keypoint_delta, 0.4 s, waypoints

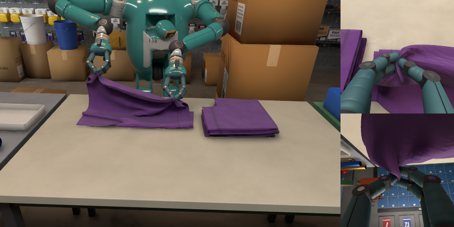R -291 347 1050, -1 62 -79, 100 -1 -2, 0, tips 0 -7 142, 12 6 144, -12 5 144. L 31 426 986, -2 66 -75, -100 0 3, 0, tips 0 9 146, 12 -4 148, -12 -9 145. Base. Camera 533, 1 46 89, 100 -3 0

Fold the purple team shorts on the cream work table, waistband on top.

R501536532499478484499478484t500524485i500481491m500483491 L502518512499490492499490492t500484493i500516493m500506498 B500500500
